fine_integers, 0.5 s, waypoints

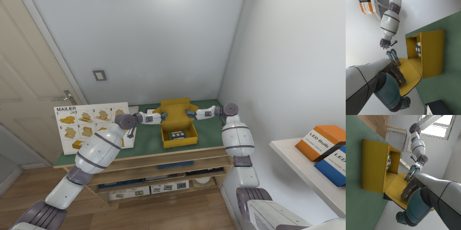R 781 -270 1031, 87 33 -36, -31 94 11, 45, tips 22 25 154, 30 89 155, 6 91 155. L 779 -27 1032, 85 -29 -43, 28 96 -8, 44, tips 21 -26 153, 30 -90 155, 6 -90 155. Base. Camera 150 -15 1530, 77 -14 -62, -18 -98 0
78116,-26984,103135,-2408,19349,3152,4455,2154,2526,15352,2989,8934,15467,556,9109,15526,77878,-2674,103157,2361,20138,-2668,4362,2123,-2614,15290,2999,-8996,15503,570,-9037,15485,0,0,0

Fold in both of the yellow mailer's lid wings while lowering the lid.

77145,-26936,103364,-111,19559,249,4051,2130,2803,15250,2986,8893,15535,656,8809,15426,76843,-2814,103496,75,19884,-67,4151,2155,-2824,15264,2997,-8966,15504,570,-8937,15385,0,1,-1
